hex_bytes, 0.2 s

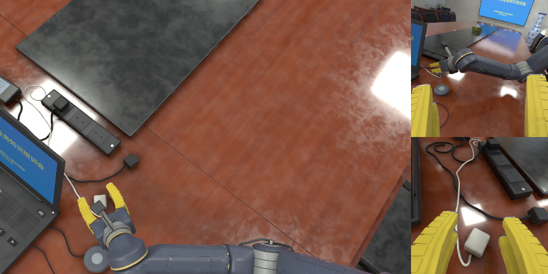R -130 1153 300, -41 53 74, 86 -3 51, 58. L -87 937 -150, 35 13 93, 91 -30 -30, 110. Camera 1206, 12 91 39, 99 -13 0

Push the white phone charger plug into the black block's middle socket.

7F27F28009617A96EA7A2800801800800800800002
